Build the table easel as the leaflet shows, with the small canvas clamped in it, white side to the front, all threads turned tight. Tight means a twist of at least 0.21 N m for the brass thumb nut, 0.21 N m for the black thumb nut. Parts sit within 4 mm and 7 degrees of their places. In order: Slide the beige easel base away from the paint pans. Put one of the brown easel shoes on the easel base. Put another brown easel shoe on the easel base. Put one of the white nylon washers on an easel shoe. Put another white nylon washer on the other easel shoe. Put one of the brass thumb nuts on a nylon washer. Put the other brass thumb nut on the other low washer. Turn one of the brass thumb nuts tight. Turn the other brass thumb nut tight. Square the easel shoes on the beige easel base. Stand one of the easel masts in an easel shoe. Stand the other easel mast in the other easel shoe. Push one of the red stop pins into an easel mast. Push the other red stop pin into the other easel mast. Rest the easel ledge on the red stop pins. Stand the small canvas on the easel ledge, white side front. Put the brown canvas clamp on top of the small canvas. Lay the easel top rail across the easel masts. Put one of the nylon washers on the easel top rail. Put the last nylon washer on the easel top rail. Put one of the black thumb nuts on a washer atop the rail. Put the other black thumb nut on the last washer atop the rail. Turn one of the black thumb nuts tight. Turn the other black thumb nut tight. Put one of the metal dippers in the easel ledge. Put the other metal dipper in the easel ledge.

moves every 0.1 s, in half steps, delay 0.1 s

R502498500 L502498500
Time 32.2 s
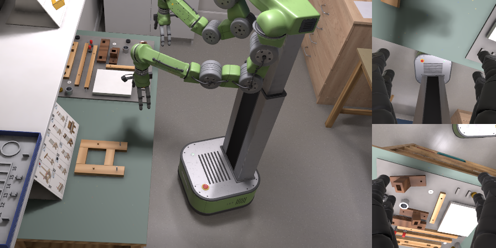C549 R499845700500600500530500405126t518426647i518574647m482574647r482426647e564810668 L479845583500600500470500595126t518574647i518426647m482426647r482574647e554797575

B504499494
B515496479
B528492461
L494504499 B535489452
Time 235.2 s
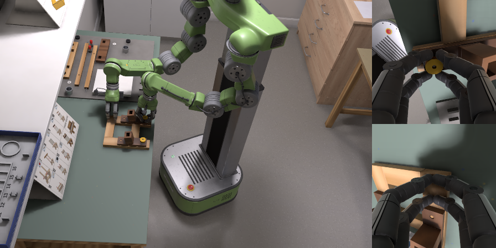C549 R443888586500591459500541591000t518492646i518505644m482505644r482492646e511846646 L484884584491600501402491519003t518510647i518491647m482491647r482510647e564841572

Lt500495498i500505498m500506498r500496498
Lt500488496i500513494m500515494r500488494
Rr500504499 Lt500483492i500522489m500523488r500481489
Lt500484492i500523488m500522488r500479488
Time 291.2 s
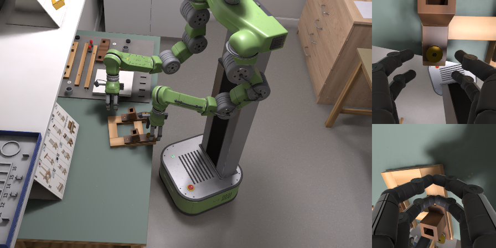C549 R444879590500591459500541591000t518494643i518504644m482506644r482495643e510846647 L495880557486599497481500598059t519538646i518462646m482463646r482538646e577839570

Rt500506497i500490495m500490495r500510495
Rt500499501i500500501m500500501r500499501
Rt500497501i500502501m500502501r500498501
Ri500502501r500498501
hold
Rt500508496i500489494m500489494r500510494
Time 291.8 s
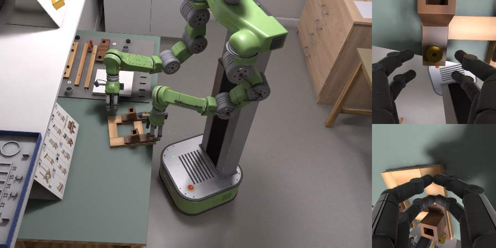C549 R444879590500591459500541591000t518491645i518507645m482508645r482493645e510846647 L495880557486599497481500598059t519538646i518462646m482463646r482538646e577839570

Rt500518491i500476486m500477486r500523486
Rt500522488i500471481m500471481r500529481
Rt500515492i500479487m500480488r500520488
Rt500507496i500488494m500489494r500511494
Rt501500500i500498500m500499500r500501500
Rt500497501i500502502m500503502r500497502e496510499 L500512500e496516499
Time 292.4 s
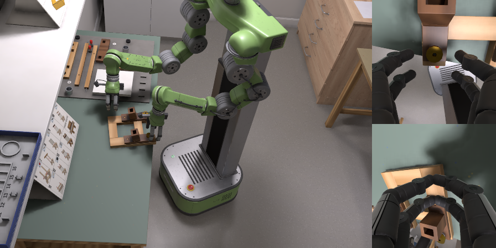C549 R444879590500591459500541591000t518494644i518504644m482506643r482496643e510846647 L495880557486599497481500598059t519538646i518462646m482463646r482538646e577839570

Ri500502501m500503501r500497501 L496536499e496522499
Rt500499500e496506499 L494550499e498526500
Rt500504498i500495497m500494497r500506497 L494548499
Rt500514493i500481489m500480490r500519490 L498534498
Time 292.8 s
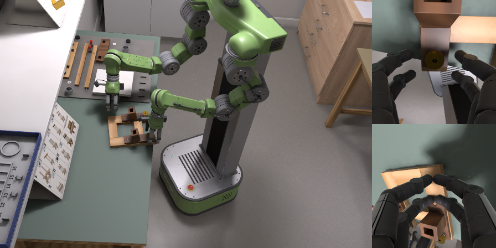C549 R444879590500591459500541591000t518491645i518506645m482509644r482493644e509848647 L494887557487599497481500598059t519538646i518462646m482463646r482538646e576842570

Rt500521487i500471480m500470481r500530481 L500516500
Rt500517490i500476484m500475485r500525485
Rt500510495i500485492m500484492r500515492
Rt500502499i500495498m500494498r500505498
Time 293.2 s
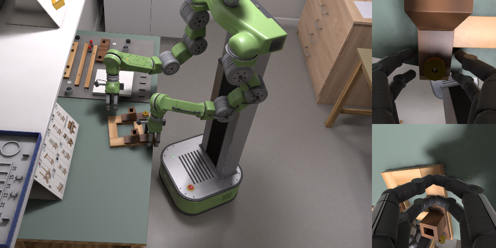C549 R444879590500591459500541591000t518494643i518504643m482506643r482496643e510847647 L493891557486599497481500598059t519538646i518462646m482463646r482538646e577844570

Rt500497502i500503502m500502502r500497502 L502498500t500495500i500505500m500505500r500495500
Rt500497501m500502501
Lm500505500r500495500
Rt500504498i500494497m500495497r500505497 Lt500495500i500505500m500505500r500495500
Rt500514493i500481489m500481489r500519489 Lt500495500i500505500m500505500r500495500
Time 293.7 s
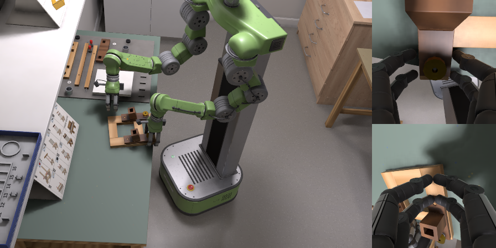C549 R444879590500591459500541591000t518491644i518507645m482508645r482493645e510847647 L493891557486599497481500598051t519534646i518466646m482467647r482534647e577844570

Rt500522488i500470480m500471481r500529480 Li500505500m500505500r500495500
Rt500518490i500475484m500476485r500524484 Lt500501500i500505500m500505500r500501500
Rt500510495i500484491m500486492r500514492 Lt500495499i500507499m500507499r500493499
Rt500503499i500494498m500495498r500504498 Lt500486496i500520494m500520494r500480494
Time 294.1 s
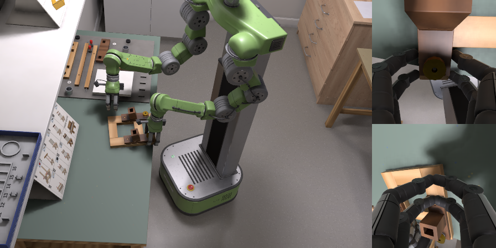C549 R444879590500591459500541591000t518494643i518504644m482506643r482496643e510847647 L493891557486599497481500598046t519532647i518470647m482470647r482532647e577844570

Rt500497501i500502502m500503502r500497502 Lt500476493i500530489m500530489r500467488
Rm500503502r500497502 Lt500475492i500532487m500532487r500466487
Rm500503501 Lt500476492
Rt500504498i500495497m500495497r500505497 Lt500477492
Rt500514493i500481488m500481489r500519489
Rt500521487i500471479m500470481r500530480
